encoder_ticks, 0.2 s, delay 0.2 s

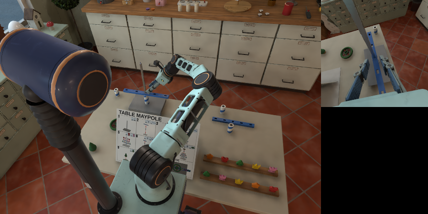R joints 25 75 62 72 -24 50 -74, 643 239 163, 0 64 -76, 100 1 1, 40. Torso joints 371. Base. Camera -292 -184 1065, 64 26 -72, 29 -95 -8
2336,2897,2754,2866,1773,2617,1206,40,371,0,0,2048

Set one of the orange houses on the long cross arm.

2376,2832,2723,2967,1774,2544,1287,40,371,0,0,2048
